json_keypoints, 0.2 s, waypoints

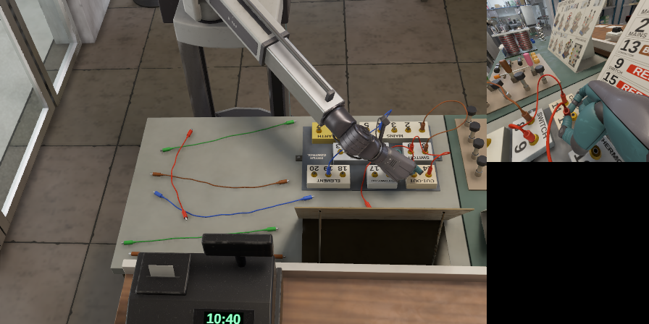R 525 647 55, -56 39 -73, 67 74 -12, 0, tips 18 38 104, 19 60 104, 7 33 70, -8 29 64, -17 31 56. Base. Camera 1724 432 1484, -63 -15 -76, -13 99 -9
{"arm": {"points": [592.3, 600.4, 143.1, 518.2, 639.5, 56.7, 531.5, 654.3, 54.2], "thumb": [17.6, 37.8, 103.6], "index": [19.0, 59.6, 104.3], "middle": [6.8, 32.7, 69.9], "ring": [-8.2, 28.8, 64.0], "little": [-17.2, 31.1, 56.3]}, "base": [0.0, 0.0, 0.000]}

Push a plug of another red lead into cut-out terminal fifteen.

{"arm": {"points": [593.3, 600.2, 143.5, 519.0, 639.2, 57.1, 532.7, 654.3, 54.6], "thumb": [18.5, 43.0, 100.7], "index": [19.7, 55.1, 102.0], "middle": [6.8, 32.8, 70.1], "ring": [-8.2, 29.1, 62.8], "little": [-16.5, 30.6, 57.5]}, "base": [0.1, -0.2, 0.000]}
